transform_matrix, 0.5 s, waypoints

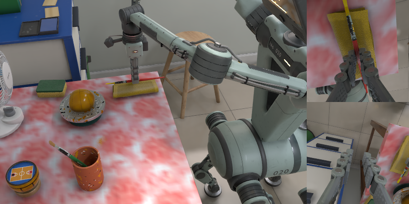R 516 -360 160, 6 0 -100, 0 100 0, 22. L 551 -165 55, 0 0 -100, -1 -100 0, 8. Camera 652 729 751, -14 -73 -67, -98 19 -1
right matrix: -0.998 0.000 0.056 0.516 0.000 1.000 -0.002 -0.360 -0.056 -0.002 -0.998 0.160; gripper: 0.022
left matrix: 1.000 -0.009 0.004 0.551 -0.009 -1.000 -0.002 -0.165 0.004 0.002 -1.000 0.055; gripper: 0.008

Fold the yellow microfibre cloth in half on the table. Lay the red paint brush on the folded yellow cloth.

left matrix: 1.000 0.000 -0.004 0.550 0.000 -1.000 -0.001 -0.165 -0.004 0.001 -1.000 0.033; gripper: 0.005
